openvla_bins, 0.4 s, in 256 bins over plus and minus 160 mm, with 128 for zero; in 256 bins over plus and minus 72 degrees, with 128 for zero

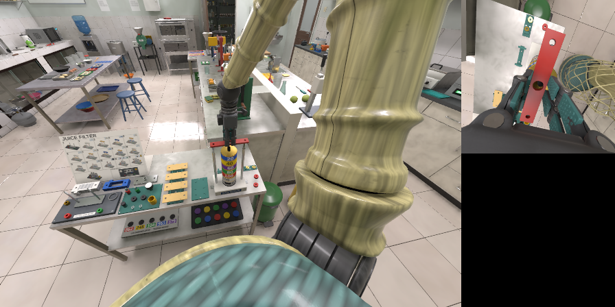R -6 -64 717, 0 72 69, 19 68 -71, 30. Base. Head -41 44. Camera 803, 0 -72 -69

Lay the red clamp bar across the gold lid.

126 135 126 128 128 128 0 128 128 128 128 128
